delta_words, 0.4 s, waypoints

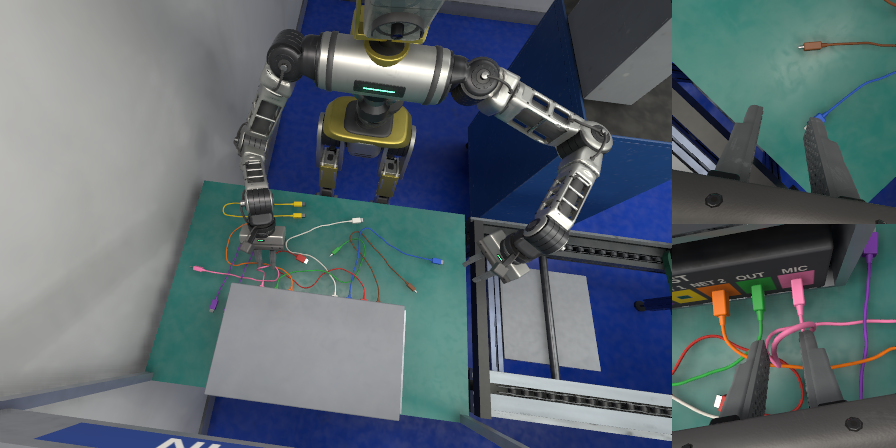R -160 864 200, -2 85 -53, -100 0 4, 25. L 384 781 169, -31 94 -15, -45 0 89, 34. Base. Camera 971, 4 94 35, 100 -4 0

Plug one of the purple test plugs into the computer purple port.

R left 84 down 16 near 11 tipnear 7 ccw 5 L right 0 tipaway 0 B500500500
